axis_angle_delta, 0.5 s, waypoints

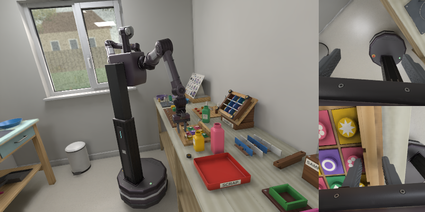R -73 -565 47, 0 1 -100, -71 71 0, 35. L 443 255 406, 0 0 -100, 0 -100 0, 110. Base. Camera -939 -1085 552, 74 60 -30, 60 -79 -10

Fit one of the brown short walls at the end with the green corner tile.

right position: 0.3 0.0 6.0; rotation: -0.53 0.41 -0.74 0.2
left position: 0.0 0.0 0.0; rotation: -0.70 -0.71 0.00 0.1
base: 0.0 0.0 0.0
